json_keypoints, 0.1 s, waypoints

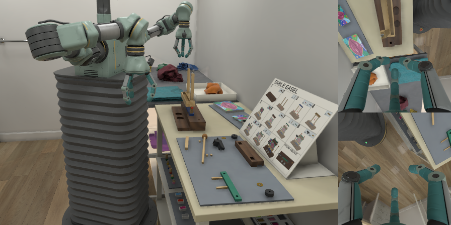R 318 -346 281, 0 0 -100, 71 -71 0, 72, tips 0 -44 147, 38 22 146, -38 22 146. L 318 349 341, 0 0 -100, -70 -71 0, 24, tips 0 20 147, 18 -10 147, -18 -10 146. Base. Camera 694 -1255 571, -25 91 -33, 96 28 2
{"right": {"points": [318.2, -345.7, 401.0, 285.9, -313.7, 280.8, 350.8, -378.4, 281.1], "thumb": [0.0, -44.5, 147.0], "index": [37.7, 22.0, 146.5], "middle": [-37.5, 21.6, 146.4]}, "left": {"points": [318.9, 349.0, 461.0, 302.7, 333.7, 341.0, 333.9, 365.3, 341.0], "thumb": [0.0, 19.9, 146.6], "index": [17.9, -10.1, 146.9], "middle": [-17.8, -9.7, 146.5]}, "base": [0.0, 0.0, 0.000]}

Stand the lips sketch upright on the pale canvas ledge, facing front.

{"right": {"points": [317.6, -345.7, 400.9, 285.9, -313.9, 280.6, 350.6, -378.6, 281.2], "thumb": [0.0, -44.7, 147.0], "index": [37.7, 21.7, 146.7], "middle": [-37.8, 21.7, 146.5]}, "left": {"points": [346.5, 360.9, 441.6, 328.6, 342.2, 322.2, 356.7, 377.5, 321.0], "thumb": [0.0, 19.6, 146.5], "index": [18.4, -9.4, 147.0], "middle": [-18.8, -9.3, 146.4]}, "base": [0.0, 0.4, -0.001]}
